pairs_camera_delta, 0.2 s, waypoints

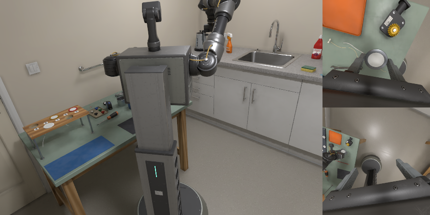R 354 -453 1527, 10 88 47, 97 3 -26, 110. L 56 -90 1842, 10 87 47, 70 28 -66, 64. Base. Camera 870, -10 -88 -47

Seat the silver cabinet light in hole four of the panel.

R: position x=+0 y=+0 z=+0 | L: position x=-15 y=-50 z=-25 rotation rx=-0.1 ry=+0.0 rz=+0.1 grip=-11 | base forward=+0 left=+0 turn_left=+0.0
